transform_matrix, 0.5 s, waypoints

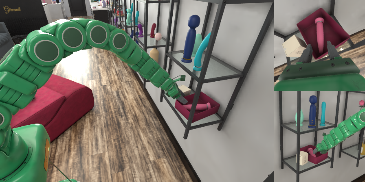R 907 77 875, 70 -19 -69, -32 -94 -7, 51. Camera 410 -482 1416, 29 77 -57, 93 -36 0
matrix: 0.641 -0.325 0.696 0.907 -0.276 -0.943 -0.186 0.077 0.717 -0.072 -0.694 0.875; gripper: 0.051

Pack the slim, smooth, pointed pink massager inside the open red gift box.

matrix: 0.633 -0.384 0.672 0.834 -0.349 -0.917 -0.195 0.097 0.691 -0.111 -0.714 0.887
